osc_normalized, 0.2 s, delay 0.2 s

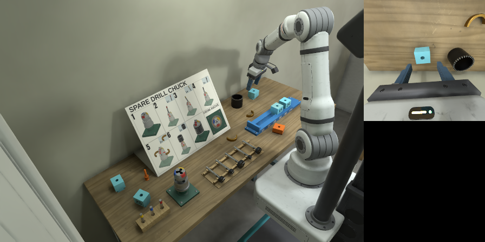R 524 -233 976, 21 2 -98, -12 99 0, 66. Base. Camera -199 753 1690, 65 -45 -61, -63 -77 -9

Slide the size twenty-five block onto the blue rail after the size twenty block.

[-0.052, 0.152, 0.072, 0.021, 0.004, 0.165, -0.12, 0.000, 0.000, 0.000]
